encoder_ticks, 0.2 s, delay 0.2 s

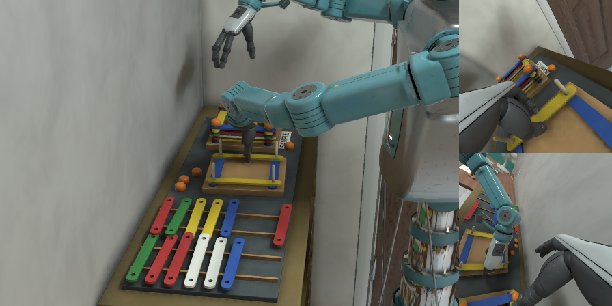R joints 81 50 -59 96 88 -74 -7, 524 -211 282, 1 0 -100, 64 77 0, 96, tips 15 -12 123, 21 106 124, 4 106 125. L joints 71 -5 -85 49 93 -51 -46, 484 -126 44, 0 0 -100, -1 100 0, 8, tips 15 -30 124, 15 -62 125, 6 -44 63. Torso joints 388. Base. Camera 317 1619 834, 11 -91 -41, -99 -12 -1
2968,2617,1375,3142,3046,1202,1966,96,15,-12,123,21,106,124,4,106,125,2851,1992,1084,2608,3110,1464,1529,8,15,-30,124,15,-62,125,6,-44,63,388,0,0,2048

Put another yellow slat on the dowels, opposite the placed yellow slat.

2968,2617,1375,3142,3046,1202,1966,96,15,-12,123,21,106,124,4,106,125,2852,1992,1084,2609,3110,1464,1530,8,16,-29,124,15,-64,125,6,-45,63,388,0,0,2048
